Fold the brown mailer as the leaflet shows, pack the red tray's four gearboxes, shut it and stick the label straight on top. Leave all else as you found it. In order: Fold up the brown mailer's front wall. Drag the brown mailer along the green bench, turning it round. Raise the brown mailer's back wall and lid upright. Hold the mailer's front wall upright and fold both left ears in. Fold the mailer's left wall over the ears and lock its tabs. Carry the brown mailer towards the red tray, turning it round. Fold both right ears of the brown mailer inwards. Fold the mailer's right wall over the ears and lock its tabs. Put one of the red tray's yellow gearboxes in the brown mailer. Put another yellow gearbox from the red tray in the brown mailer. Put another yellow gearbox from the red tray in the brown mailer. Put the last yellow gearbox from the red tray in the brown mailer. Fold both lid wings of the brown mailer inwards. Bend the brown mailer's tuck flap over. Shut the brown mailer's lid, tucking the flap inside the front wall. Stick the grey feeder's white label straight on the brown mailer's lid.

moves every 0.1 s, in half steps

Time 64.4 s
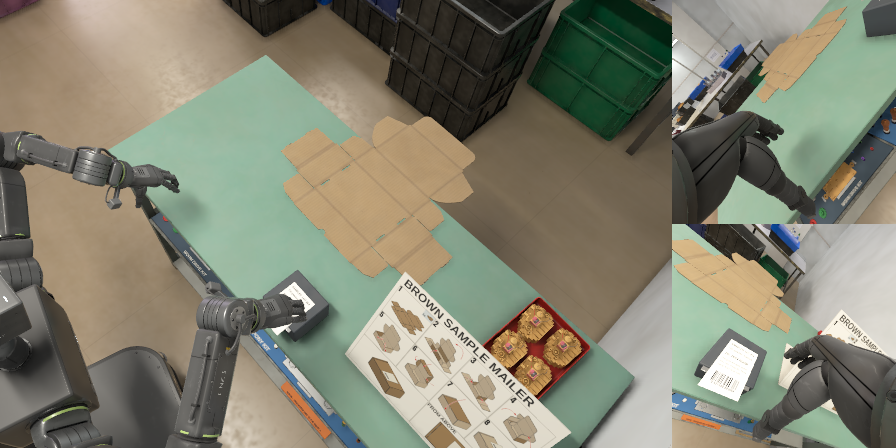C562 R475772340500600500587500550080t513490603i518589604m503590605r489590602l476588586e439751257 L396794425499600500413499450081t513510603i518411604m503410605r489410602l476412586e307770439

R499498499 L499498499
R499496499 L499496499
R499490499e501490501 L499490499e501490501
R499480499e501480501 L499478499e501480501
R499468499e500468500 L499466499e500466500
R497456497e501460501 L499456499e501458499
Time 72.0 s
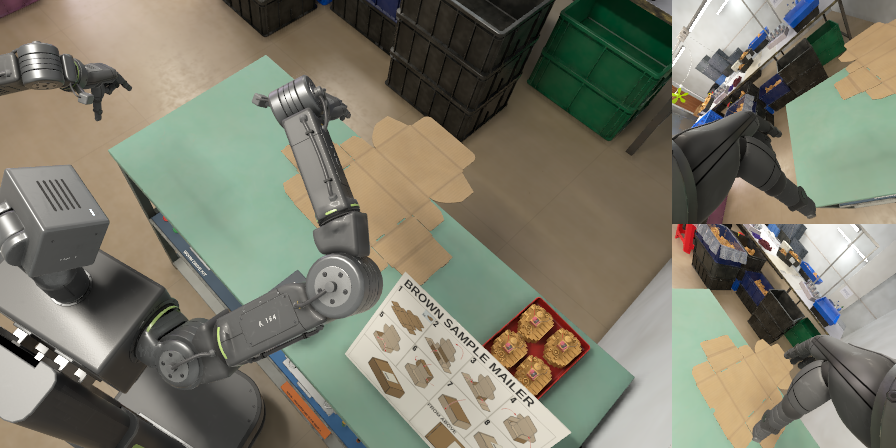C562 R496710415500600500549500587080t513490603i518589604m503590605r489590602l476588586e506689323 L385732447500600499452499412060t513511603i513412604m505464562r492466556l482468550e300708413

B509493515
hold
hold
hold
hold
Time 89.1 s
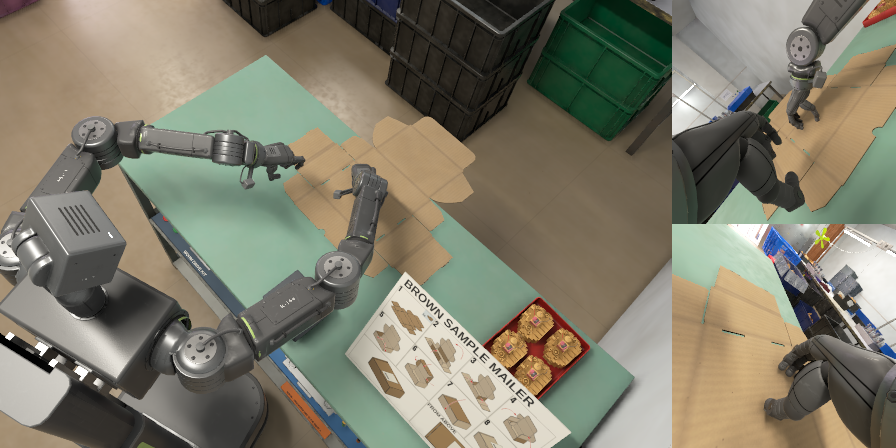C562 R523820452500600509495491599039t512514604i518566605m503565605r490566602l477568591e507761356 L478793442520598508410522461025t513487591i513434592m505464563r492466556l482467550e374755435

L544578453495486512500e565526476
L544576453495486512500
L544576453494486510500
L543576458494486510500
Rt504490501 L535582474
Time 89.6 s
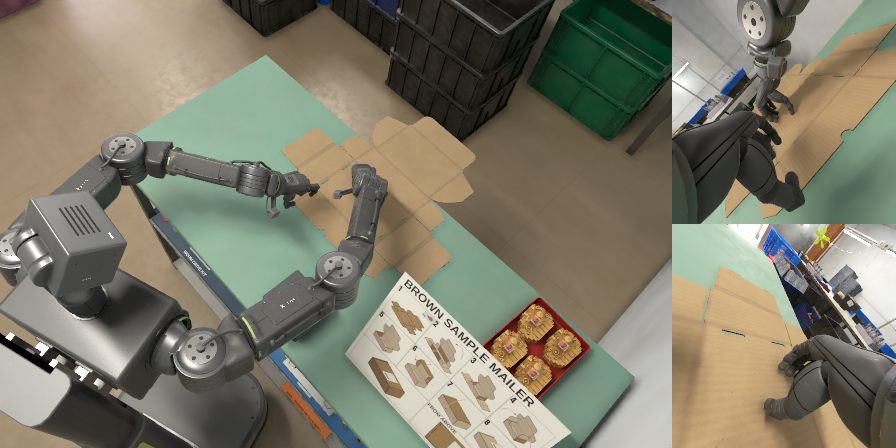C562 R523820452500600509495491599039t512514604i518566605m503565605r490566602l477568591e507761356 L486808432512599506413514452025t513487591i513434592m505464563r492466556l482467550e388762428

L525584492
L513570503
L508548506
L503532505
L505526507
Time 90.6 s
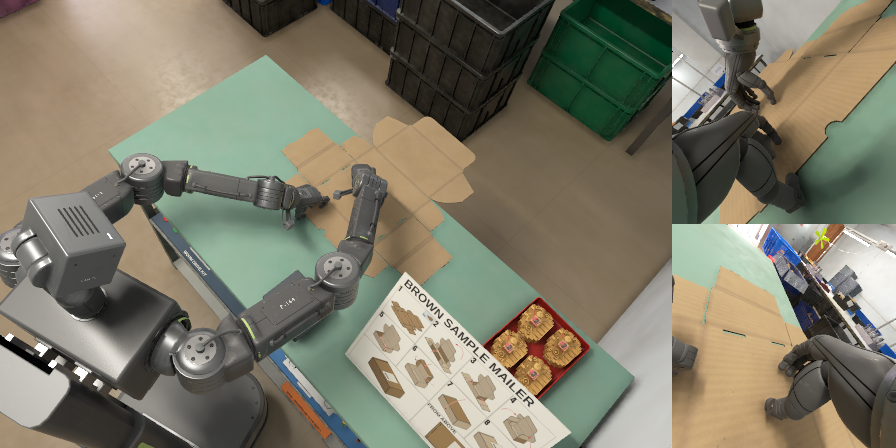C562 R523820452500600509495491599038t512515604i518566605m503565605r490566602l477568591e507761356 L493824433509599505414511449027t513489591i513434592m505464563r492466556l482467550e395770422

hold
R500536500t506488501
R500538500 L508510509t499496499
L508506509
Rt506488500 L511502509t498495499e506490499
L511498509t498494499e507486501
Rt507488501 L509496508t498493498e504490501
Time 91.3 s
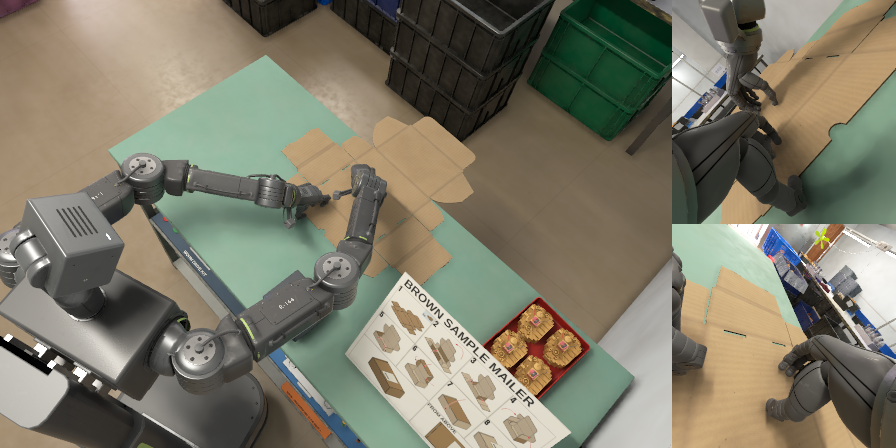C562 R523820452500600509495491599039t511514603i518566605m503565605r490566602l477568591e507762356 L494824434509599505414511449030t514491592i513434592m505464563r492466556l482467550e396769422

L509492508
L508488506t499491497
L508486506503500497500t499490496
Rt507489502 L508488506505500494500t499490495
L508490506505500491500t499489495
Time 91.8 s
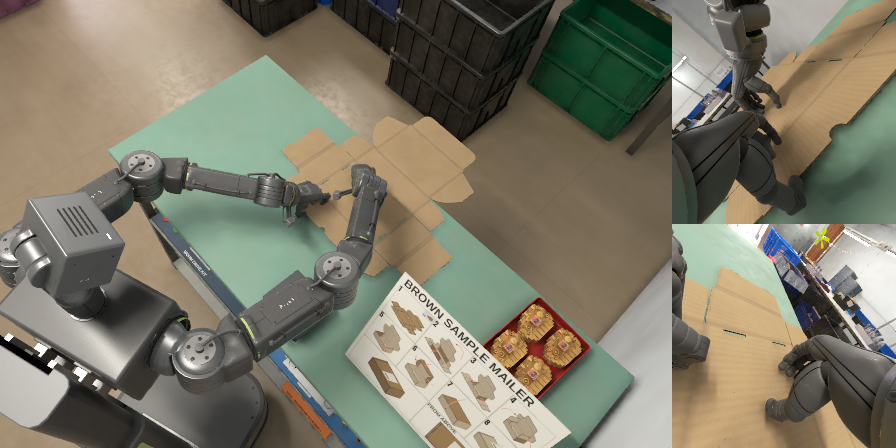C562 R523820452500600509495491599039t511514603i518566605m503565605r490566602l477568591e507762356 L494821434511599507415513450029t514490592i513434592m505464563r492466556l482467550e395768422

L509490508505500491500t499489494
Rt508488501 Lt498494496
Rt508489501 Lt500503502
Lt501506503
R495534496 Lt500506503
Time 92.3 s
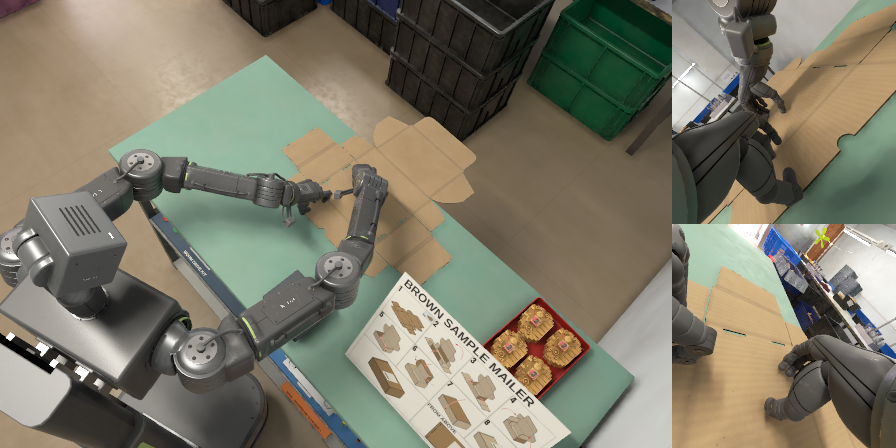C562 R524820452500600509495491599038t513514604i518566605m503565605r490566602l477568591e507761356 L495820434515598509415517450022t514484589i513434592m505464563r492466556l482467550e395768423

hold
hold
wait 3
L499502502
Rt506488502
hold
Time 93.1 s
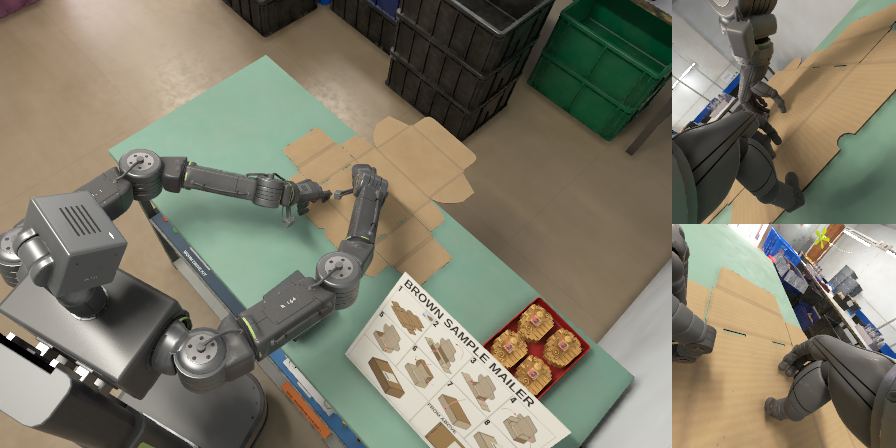C562 R524820452500600509495491599038t512515604i518566605m503565605r490566602l477568591e507761356 L495820435515598509415517450026t513487591i513434592m505464563r492466556l482467550e394768423

L500502503
hold
hold
L483506489496500507500
L471512476493502512500
Rt506487500 L471518478
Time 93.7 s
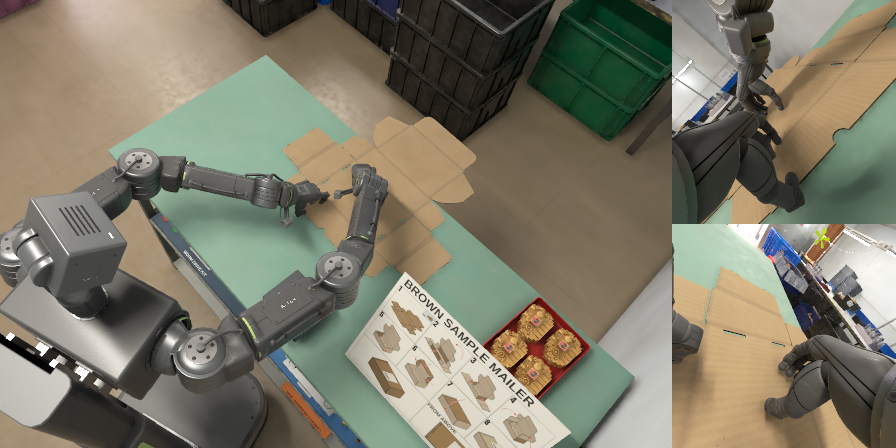C562 R523819452500600509495491599038t512515605i518566605m503565605r490566602l477568591e507761356 L492820433512599508415514450026t513487591i513434592m505464563r492466556l482467550e393768424

L485524487
L497528497
L503526503499500502500
L512518510
L520510517
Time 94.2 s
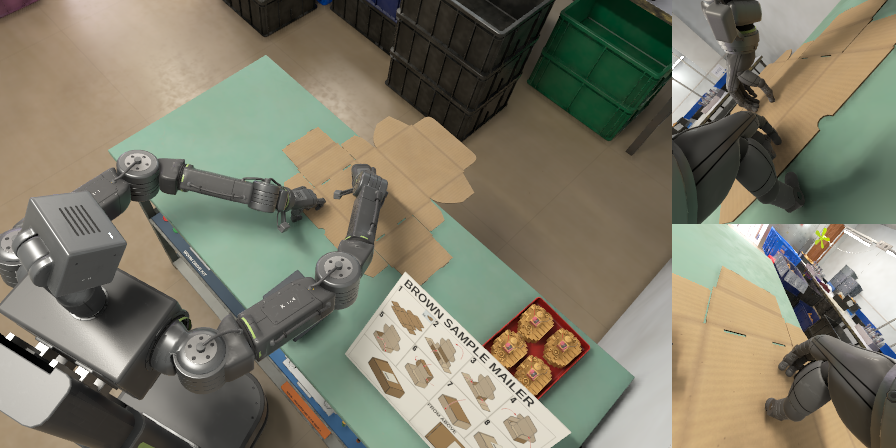C562 R523820452500600509495491599038t512515604i518566605m503565605r490566602l477568591e507761356 L491824431510599505414511450026t513487590i513434592m505464563r492466556l482467550e393770424

L526510522
L525510523
L517510517
R497536497
R498536499t508486501 Lt499497500
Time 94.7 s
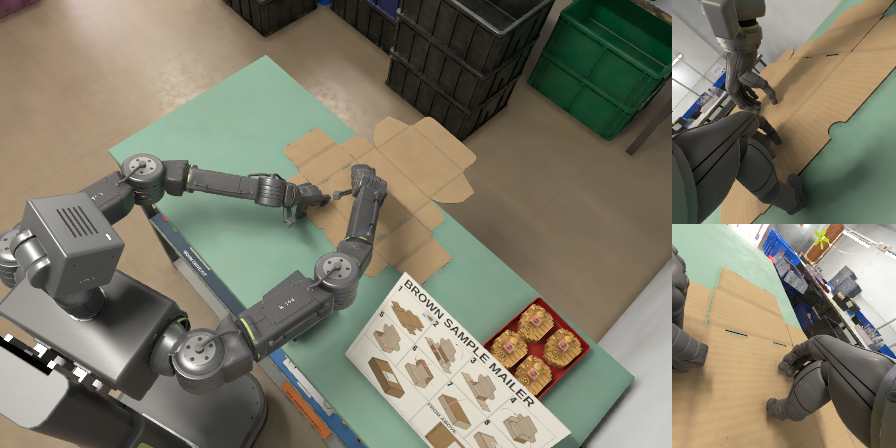C562 R523820451500600510495490599038t510515604i518566605m503565605r490566602l477568591e507762356 L494824434509599505414510450028t514490591i513434592m505464563r492466556l482467550e396770421

hold
R498538499 Lt498496499
Rt509485501 Lt498495499
Lt498494499
Rt510485501
Lt499493499
L508512509t499493498
L511512512t499492498
Rt511484501 L515512513
L515512513t499492498
R500540500 Lt499491498
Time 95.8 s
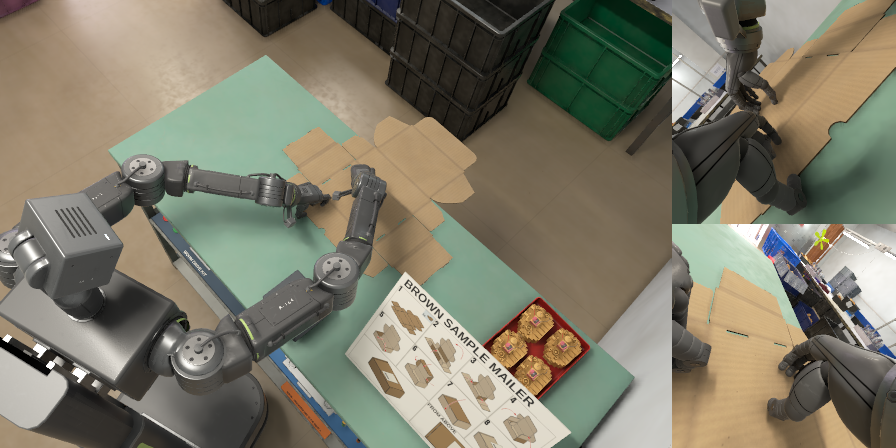C562 R523820451500600510495490599037t509516603i518566605m503565605r490566602l477568591e507762356 L494824434509599505414510450028t514490591i513434592m505464563r492466556l482467550e397770421

Rt513483501 L512508510
L512504510t499490497
L512500510
Rt514483501 L512496510t499489496
L512492510
L512488507501500498500t498489495
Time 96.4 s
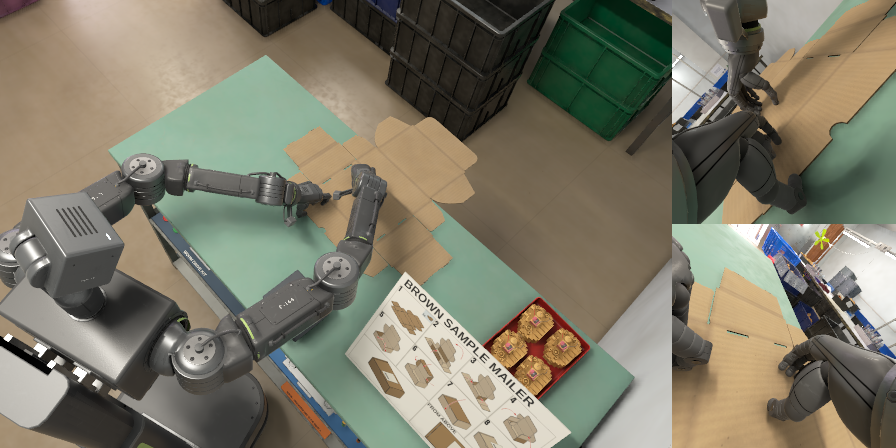C562 R523820452500600510495490599038t510515603i518566605m503565605r490566602l477568591e507762356 L494823435509599505414510450028t515490592i513434592m505464563r492466556l482467550e396769421

L510484506505498494500
Rt515484501 L510482506507498488500t498489494
L509488508506500490500t499489493
L511496509504500493500
Rt516484501
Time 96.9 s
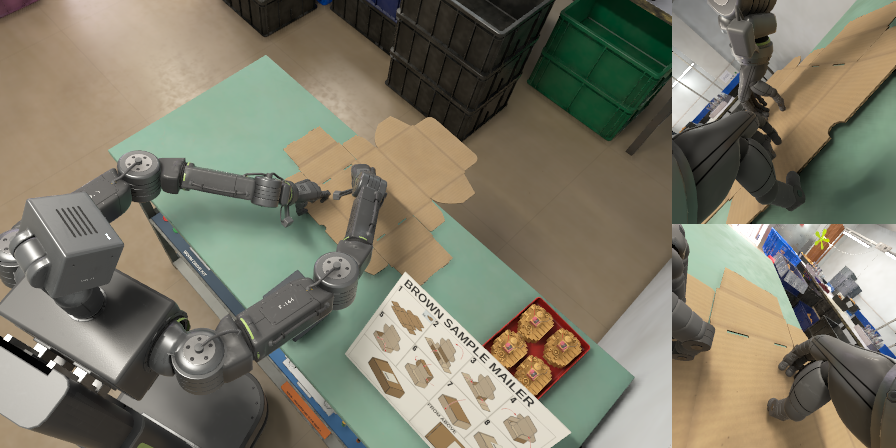C562 R523820452500600510494490599037t509515603i518566605m503565605r490566602l477568591e507762356 L494820435515599509415517451025t514487591i513434592m505464563r492466556l482467550e394769423

Lt500492494
hold
L514500509
Rt517483501 L514490509504500493500t501493495
L515476510508502484500t501494495
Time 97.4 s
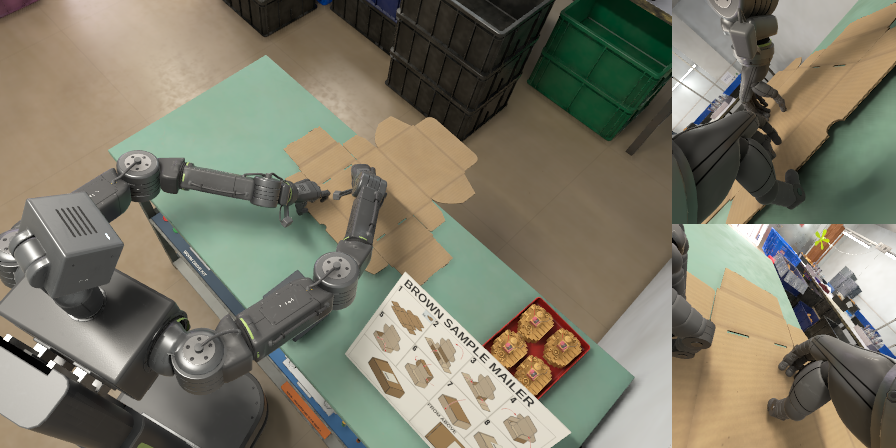C562 R523820452501600510494490599037t509516604i518566605m503565605r490566602l477568591e507762356 L494819435515598510415518451024t515485590i513434592m505464563r492466556l482467550e393769423

L517468511509502479500
Rt518483500 L520466514508500481500
L523468516505500488500t501498498
L529470519t501500499
R497540495t517483500 L532472521501500498500t501502499
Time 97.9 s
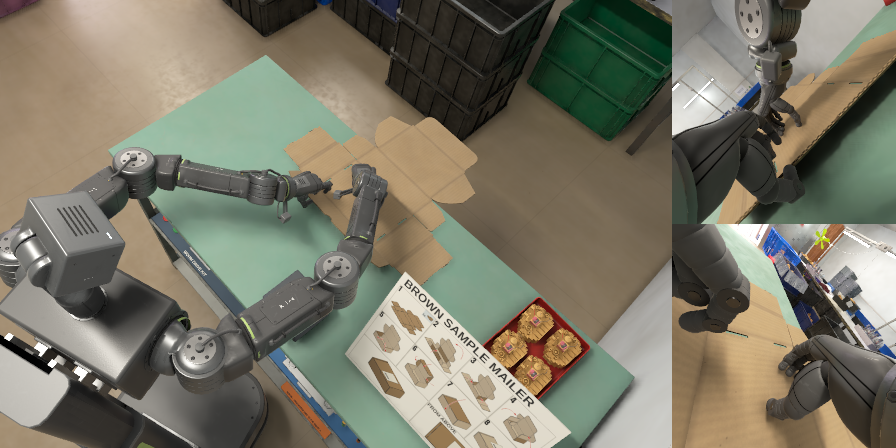C562 R524820452500600509494491599038t510515604i518566605m503565605r490566602l477568591e507762356 L497811437527595515417531453020t516481587i513434592m505464563r492466556l482467550e391768425

R497538495 L535476524t501503500
L534480525
L534482528t500503500
L531486531503500497500t500503500
L529492534504500493500t500503500
